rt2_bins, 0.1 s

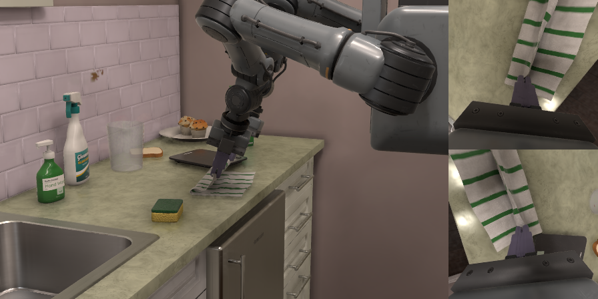R 498 -287 868, 33 23 -91, 94 -4 33, 2. L 479 -120 869, 38 -15 -91, -91 -25 -34, 2. Base. Camera -31 1371 1278, 30 -93 -22, -95 -31 0

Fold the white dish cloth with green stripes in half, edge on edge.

0 123 127 123 126 125 132 245 122 127 123 130 124 124 244 128 128 128
